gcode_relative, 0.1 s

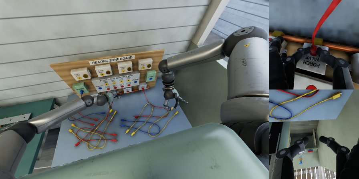R 330 -346 186, -57 -14 -81, 12 -99 8, 25, tips 0 -22 145, 23 102 129, 0 20 146, -23 100 131. L 608 75 74, 59 -23 -77, 12 97 -19, 6, tips 0 12 143, 23 -77 145, 0 -12 146, -23 -78 145. Base. Camera 129 -19 773, 58 -15 -80, -24 -97 0

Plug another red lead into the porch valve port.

T1 G91 G1 X0.0 Y0.0 Z0.0 A0.0 B0.0 C0.0 S25.0
T2 G91 G1 X-0.9 Y0.2 Z0.3 A0.0 B0.1 C0.2 S0.0
